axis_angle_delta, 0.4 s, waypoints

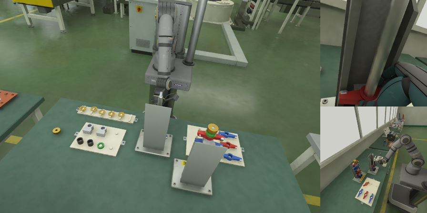R 546 44 109, 41 33 -85, 77 -62 13, 15, tips 15 20 104, 13 57 105, 5 38 53. Base. Camera 1080 92 721, -75 -6 -66, -17 98 10

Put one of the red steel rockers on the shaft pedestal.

position: 0.0 0.0 0.0; gripper: 2.1; thumb: 0.0 -0.4 0.0; index: 0.0 0.4 0.0; middle: 0.0 0.0 0.0
base: 0.0 0.0 0.0
